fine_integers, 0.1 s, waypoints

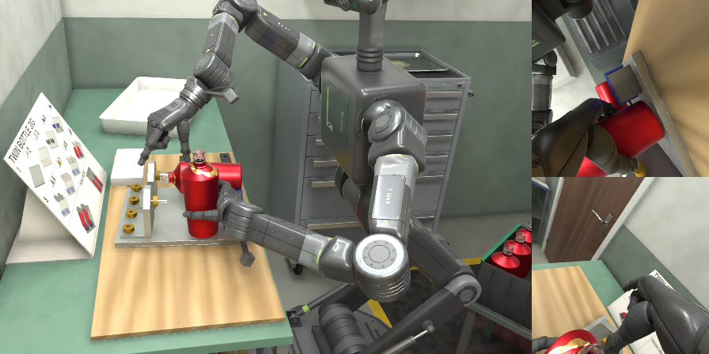R 522 103 238, 18 10 -98, 86 46 21, 72, tips 15 -12 123, 16 105 124, 6 44 74, -10 41 66, -22 39 59. L 443 80 95, 73 -62 -29, 66 75 4, 67, tips 15 -1 124, 20 -83 126, 3 -83 126, -13 -83 122, -28 -87 109. Base. Camera 554 1194 762, -21 -86 -46, -98 21 5
52242,10332,23789,15517,26013,2774,7174,1500,-1227,12286,1555,10531,12375,626,4364,7404,-952,4050,6605,-2152,3864,5949,44331,8042,9493,6900,17544,-4571,6719,1541,-75,12403,2014,-8335,12556,343,-8252,12580,-1284,-8282,12152,-2753,-8675,10861,0,0,0

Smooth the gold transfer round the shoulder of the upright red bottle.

52311,10352,23249,15457,26050,2774,7173,1581,-1296,12300,1466,10554,12372,627,4366,7413,-954,4055,6614,-2127,3887,5896,44362,8074,9167,6977,17677,-4671,5274,1820,-6347,10696,2039,-4945,11755,419,-6227,12067,-1140,-7271,12085,-2567,-7873,11025,2,-4,1
